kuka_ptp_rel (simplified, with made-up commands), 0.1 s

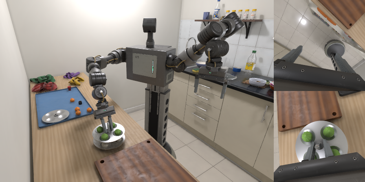R joints 91 -3 -98 57 -53 7 -92, 654 102 89, 20 45 -87, 91 -41 0, 26. L joints -8 134 8 106 -73 40 119, 389 528 320, 0 0 -100, 0 -100 0, 110. Torso joints 737. Base. Camera 1187 655 643, -76 -52 -39, -57 82 0

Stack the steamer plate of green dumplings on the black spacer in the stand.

R: PTP_REL {A1 -0.03, A2 -0.11, A3 -0.07, A4 -0.31, A5 0.03, A6 0.17, A7 -0.13}
R: GRIP(40.9)
L: PTP_REL {A1 -0.20, A2 0.06, A3 0.05, A4 -0.15, A5 0.06, A6 0.03, A7 -0.03}
